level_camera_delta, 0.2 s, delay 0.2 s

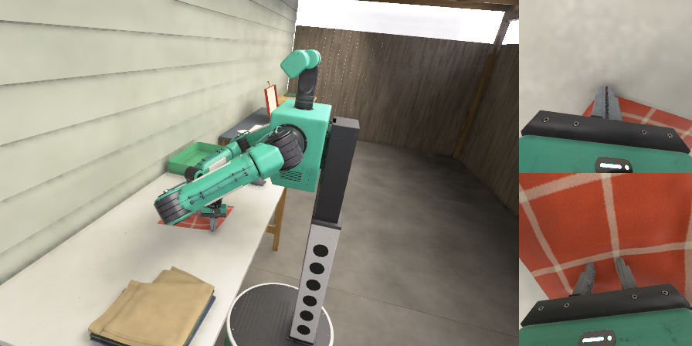R -255 832 1335, 0 100 0, 98 0 -21, 38. L -136 823 1195, 1 100 0, -100 1 -9, 2. Base. Camera 845, 4 40 92, 100 -10 0

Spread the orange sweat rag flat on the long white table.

R500502500500500500504 L506499492500485500499 B500500500
